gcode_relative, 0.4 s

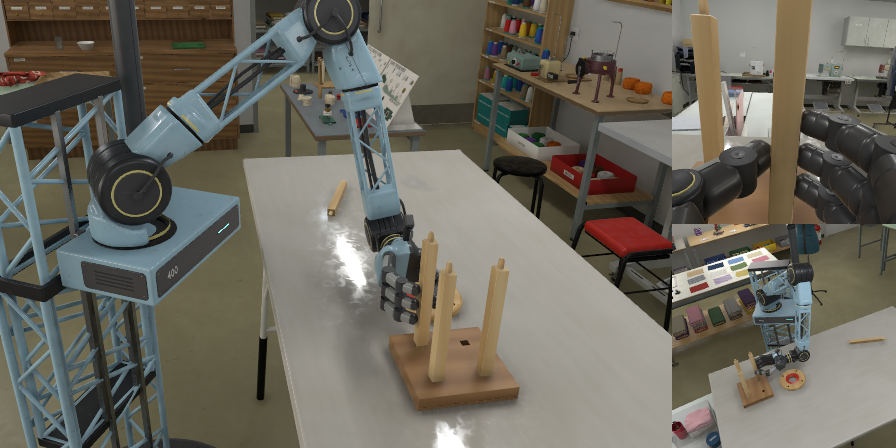R 634 25 1074, 47 -88 -1, -88 -47 0, 16, tips 0 -21 175, 30 19 178, 0 19 178, -30 19 178. Camera 777 -945 1683, -27 86 -43, 95 32 3

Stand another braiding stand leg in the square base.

G91 G1 X-0.9 Y0.4 Z-15.1 A0.0 B0.0 C0.0 S1.4
